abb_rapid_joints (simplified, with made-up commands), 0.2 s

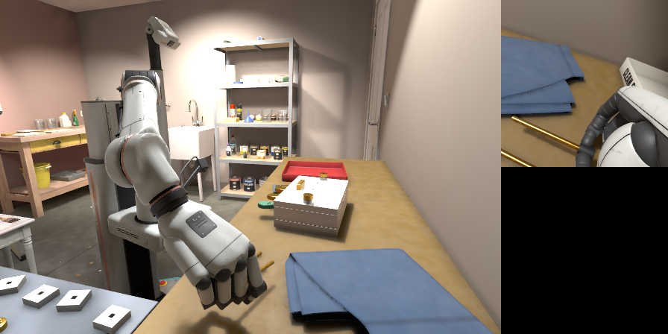R joints 39 28 85 26 54 -67, 666 -309 40, 2 21 -98, 100 -10 0, 1, tips 25 49 154, 26 80 156, 9 64 89, -14 61 80, -31 60 72. Torso joints 375. Base. Camera 931 -649 385, -54 81 -24, 84 55 -2
MoveAbsJ [38.6,28.3,85.1,26.3,54.1,-66.7], v10, fine, tool0;
g_MoveTo 1.2;
Set_thumb [24.7,49.4,153.7];
Set_index [26.0,79.7,155.8];
Set_middle [9.2,64.1,88.7];
Set_ring [-14.3,61.2,79.5];
Set_little [-31.3,59.7,72.3];
Set_torso [375.2];
Set_base [0.0,0.0,0.0];

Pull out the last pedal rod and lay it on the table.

MoveAbsJ [40.3,32.0,83.8,29.1,53.7,-69.2], v200, fine, tool0;
g_MoveTo 0.0;
Set_thumb [26.6,62.4,148.5];
Set_index [28.7,67.2,149.2];
Set_middle [9.3,64.1,88.6];
Set_ring [-14.5,61.6,79.1];
Set_little [-30.4,59.0,72.0];
Set_base [0.0,-0.1,0.0];
